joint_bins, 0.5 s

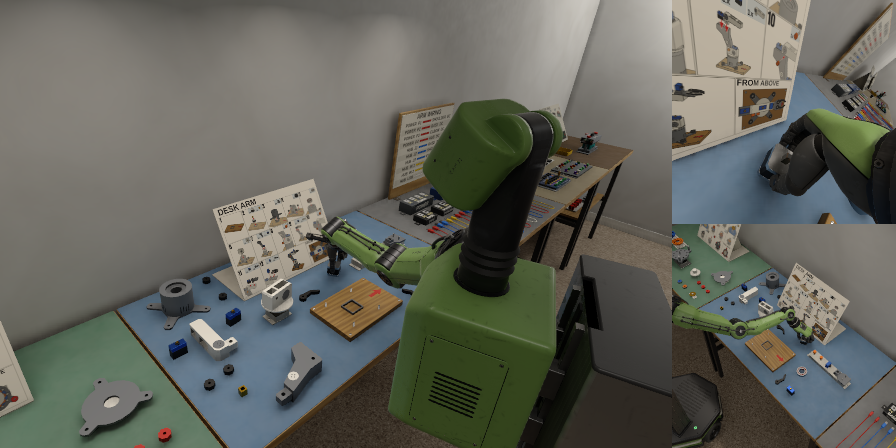R joints 37 40 42 -65 57, 530 -633 33, 0 0 -100, 21 -98 0, 37, tips 15 20 124, 24 71 125, 6 71 125, -10 40 64. Torso joints 712. Base. Camera 48 474 826, 36 -81 -46, -90 -43 6

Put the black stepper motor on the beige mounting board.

126 130 140 114 134 58 128 128 128 127 126 127 128 127 128 128 129 124 128 128 128 128
